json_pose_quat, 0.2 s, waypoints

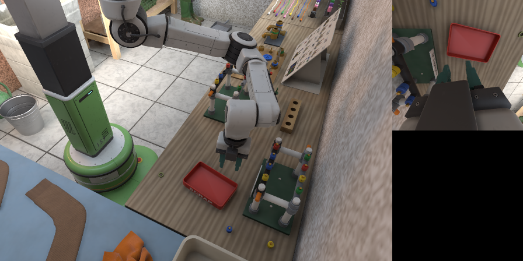R 753 -140 142, -1 0 -100, -98 -19 1, 39. Base. Camera 864 -631 837, -29 61 -74, 90 43 1
{"arm": {"position": [0.753, -0.140, 0.142], "rotation": [0.004, 0.771, -0.637, -0.004], "gripper": 0.039}, "base": [0.000, 0.000, 0.000]}

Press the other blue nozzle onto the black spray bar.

{"arm": {"position": [0.797, -0.230, 0.122], "rotation": [0.004, 0.772, -0.635, -0.001]}}
